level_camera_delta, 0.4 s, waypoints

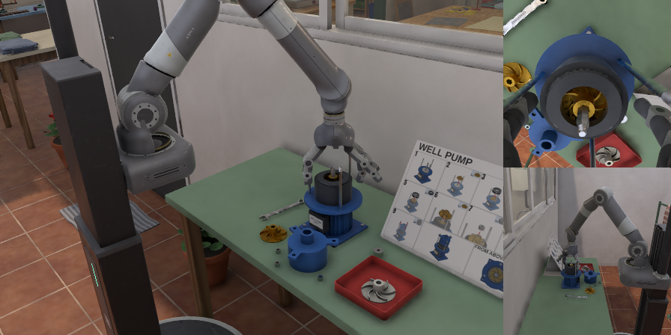R 186 714 1306, 0 100 0, 100 0 -7, 124, tips 0 -76 176, 30 121 160, 0 72 178, -30 120 161. Camera 891, -4 45 89, 100 8 0

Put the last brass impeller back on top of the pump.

R499478500500500500499t500501500i500503498m500500500r500505496
